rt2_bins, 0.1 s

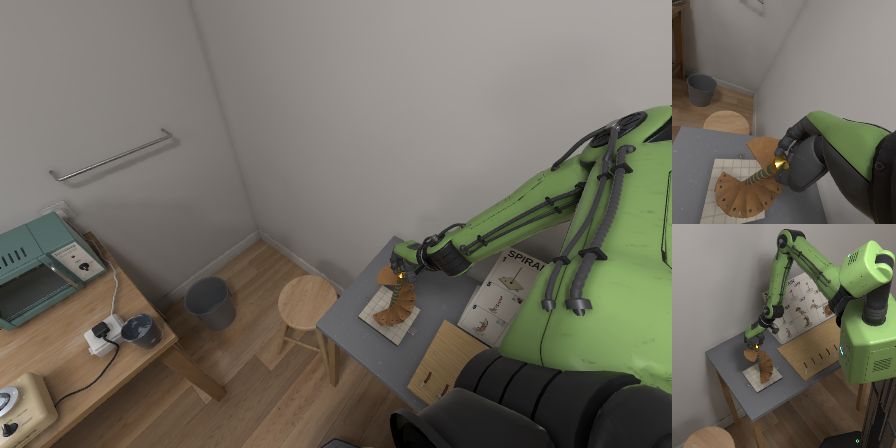R 396 -393 242, -4 -3 -100, 99 -13 -4, 14, tips 12 32 124, 25 62 125, 4 60 124, -10 43 56. Base. Head -29 46. Camera 120 -39 859, 61 -33 -72, -48 -88 0

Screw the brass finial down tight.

0 128 128 128 128 128 128 255 128 128 128 128 128 128 128 128 128 128 128 128 128 128 128 128 128
